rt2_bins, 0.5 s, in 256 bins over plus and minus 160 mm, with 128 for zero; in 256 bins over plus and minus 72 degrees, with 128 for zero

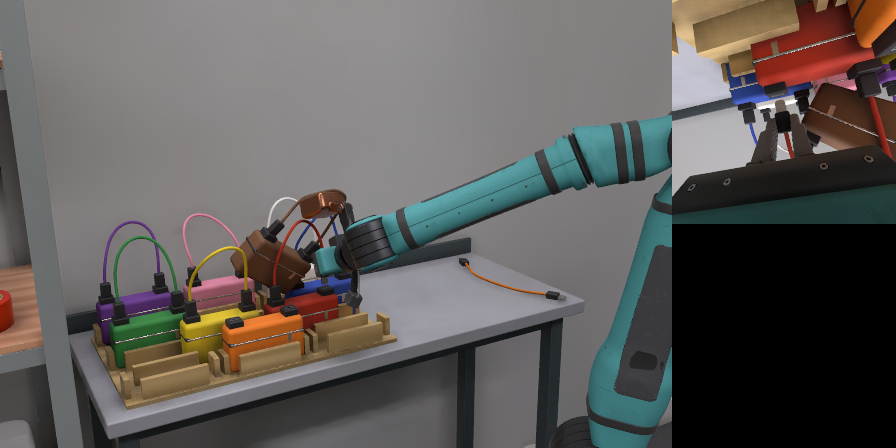R 580 123 148, 83 -30 -47, 34 94 0, 19. Base. Camera -441 1145 645, 67 -69 -27, -72 -69 -3

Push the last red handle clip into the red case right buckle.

0 128 128 119 129 130 127 255 128 128 128
